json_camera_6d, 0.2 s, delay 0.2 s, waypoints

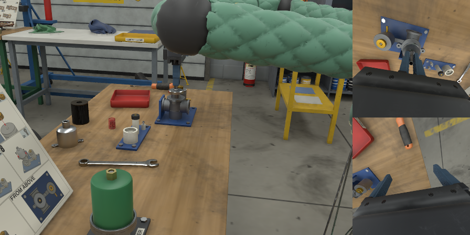R 27 -268 1543, -2 93 36, 30 -34 89, 110. L 0 -124 1225, -2 94 35, -16 34 -93, 11. Camera 467, 2 -93 -36
{"right": {"position": [0.027, -0.268, 1.543], "rotation": [-0.954, -0.127, 0.270, 0.298, -0.338, 0.893], "gripper": 0.110}, "left": {"position": [0.000, -0.124, 1.225], "rotation": [0.987, 0.075, -0.140, -0.157, 0.344, -0.926], "gripper": 0.011}}

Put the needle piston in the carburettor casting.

{"right": {"position": [0.027, -0.268, 1.543], "rotation": [-0.954, -0.128, 0.270, 0.298, -0.339, 0.892], "gripper": 0.110}, "left": {"position": [0.000, -0.111, 1.230], "rotation": [0.987, 0.088, -0.135, -0.157, 0.346, -0.925], "gripper": 0.000}}
